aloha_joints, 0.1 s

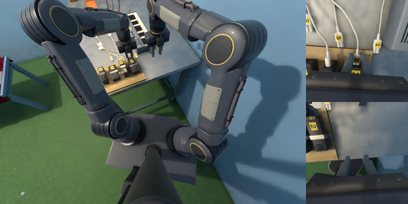R joints -40 48 -4 63 -13 81 6, 489 80 132, 0 0 -100, 56 -83 0, 34. L joints 1 32 -1 86 -22 62 42, 519 263 35, 0 0 -100, 56 -83 0, 19. Torso joints 384. Camera 29 12 571, 35 7 -93, 19 -98 0
[0.017, 0.564, -0.022, 1.499, -0.382, 1.089, 0.736, 0.17, -0.707, 0.843, -0.070, 1.095, -0.224, 1.420, 0.112, 0.31, 0.384]

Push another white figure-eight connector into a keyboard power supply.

[0.008, 0.547, -0.022, 1.532, -0.381, 1.082, 0.748, 0.00, -0.707, 0.841, -0.070, 1.099, -0.224, 1.418, 0.113, 0.31, 0.384]
